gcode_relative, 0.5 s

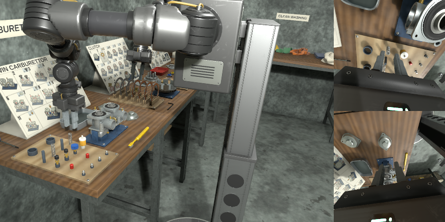R 380 -204 1049, 0 34 -94, -100 0 0, 28. L 518 148 944, 0 0 -100, -99 14 0, 26. Base. Camera -20 986 1428, 18 -90 -40, -97 -23 6

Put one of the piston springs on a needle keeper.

T2 G91 G1 X2.9 Y5.5 Z-30.0
